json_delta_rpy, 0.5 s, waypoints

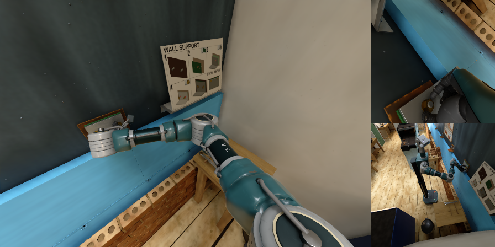R 662 -19 1154, 99 8 -7, -2 -48 -88, 14, tips 16 27 124, 16 68 125, 6 44 74, -10 41 66, -22 39 60. Base. Head -32 40. Camera 126 -47 1542, 65 -40 -65, -53 -85 0

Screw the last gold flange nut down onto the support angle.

{"arm": {"position": {"x": 1.1, "y": 0.1, "z": -1.5}, "rotation": {"roll": 6.3, "pitch": 1.0, "yaw": 4.3}, "grip": 0.08, "thumb": {"thumb_x": -1.2, "thumb_y": 3.7, "thumb_z": 0.0}, "index": {"index_x": -0.6, "index_y": -5.3, "index_z": 0.0}, "middle": {"middle_x": 0.0, "middle_y": 0.1, "middle_z": 0.2}, "ring": {"ring_x": 0.0, "ring_y": 0.2, "ring_z": 0.3}, "little": {"little_x": 0.1, "little_y": 0.1, "little_z": -0.3}}, "head": {"pan": 0.1, "tilt": 0.0}}
